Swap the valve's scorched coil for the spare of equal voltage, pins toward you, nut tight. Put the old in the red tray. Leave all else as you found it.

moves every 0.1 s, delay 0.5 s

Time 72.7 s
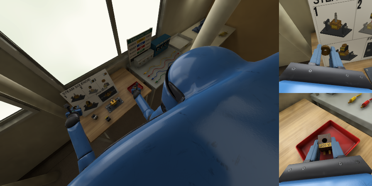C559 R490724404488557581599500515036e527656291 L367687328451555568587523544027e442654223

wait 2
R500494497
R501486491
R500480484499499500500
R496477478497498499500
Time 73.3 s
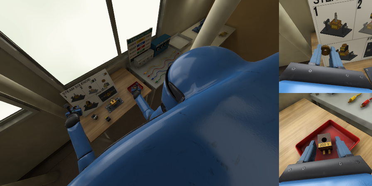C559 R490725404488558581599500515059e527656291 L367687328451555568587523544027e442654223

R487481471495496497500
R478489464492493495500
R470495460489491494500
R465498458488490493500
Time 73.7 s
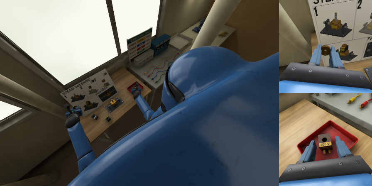C559 R490722402488558581599500515059e529656288 L368687328452555568587523544027e442654223

R464500456487490492500
R464500455486489492500
R464500455486489493500
R464500455486489493500
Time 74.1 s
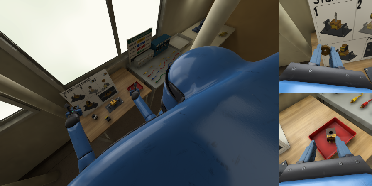C559 R485714390486564575598497521059e533657279 L367687328451555568587523544027e442654223

R464500455486490493500
R464500455486490493500
R465501455486489492500
R465500455486489492500
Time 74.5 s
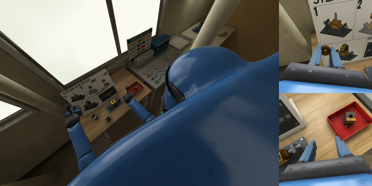C559 R470713371484579559593492536059e534657278 L367687328451555568587523544027e442654223

R465500454486490493500
R465500454486490493500
R466500455486490492500
R467499458487490493500
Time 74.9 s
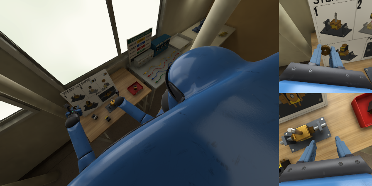C559 R454713351485591539585491552059e529656282 L367687328451555568587523544027e442654223

R472499465489492494500
R481500475492494496500
R489500485495497498500
hold
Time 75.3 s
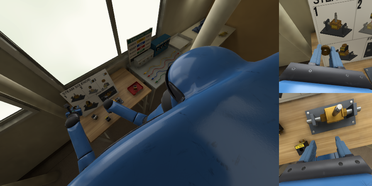C559 R439714331491598518575494566059e517655287 L367687328451555568587523544027e442654223

hold
hold
hold
R500507500
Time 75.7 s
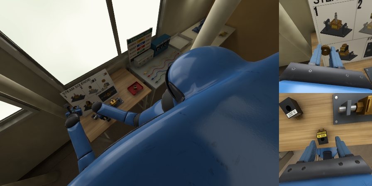C559 R428714316499600502565499576059e505652289 L368687328452555568587523544027e443654223

R500515500
R501520500
R501521501
R501518501
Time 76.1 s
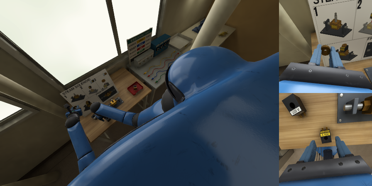C559 R426714314500600500565500576059e503651290 L367687328451555568587523544027e442654223

R500514500500500500500
R500509500
R500505500
hold
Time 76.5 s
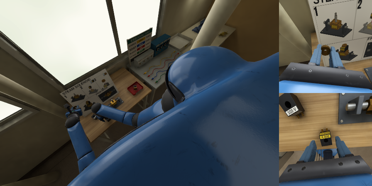C559 R427719314500600500565500576059e503651290 L368687328452555568587523544027e442654223

hold
hold
hold
R500500500500500500460
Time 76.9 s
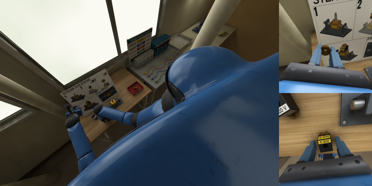C559 R427726314500600500565500576059e501650290 L367687328451555568587523544027e442654223

R500500500500500500460
R500499499500500500460
R500499499
R500500500500500500460
R500500500500500500462
R500499500
R500492500
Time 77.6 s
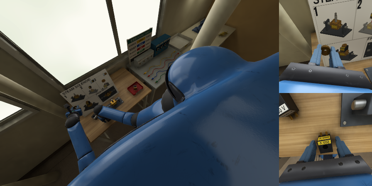C559 R427727315500600500565500576059e501650290 L367687328451555568587523544027e442654223

R500484500
R500479500
R501478500
R501482500
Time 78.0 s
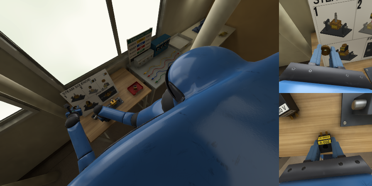C559 R427726314500600500565500576035e501650290 L367687328451555568587523544027e442654223

R500488500
R500494500
hold
hold
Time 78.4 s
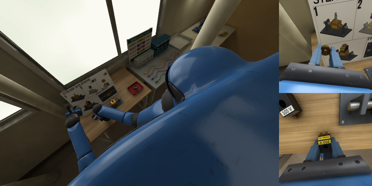C559 R427721314500600500565500576035e502651290 L368687328452555568587523544027e442654223

R500494505500514501500
R500487512500529503500
R501483518500539503500
R503481521500546503500
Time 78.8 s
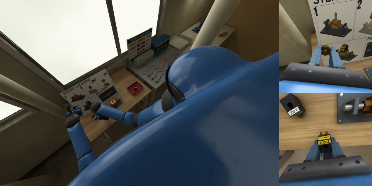C559 R427715315500600500565500576035e503651290 L367687328451555568587523544027e442654223

R502481522500550504500
R503482522499552503500
R504483522498551503500
R504484522497551503500
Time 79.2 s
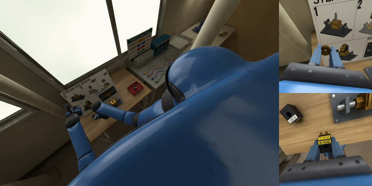C559 R427713317498600500580502561035e503651290 L368687328452555568587523544027e442654223

R505486521497551502500
R505487521497552501500
R506489521497552501500
R506490521497551501500
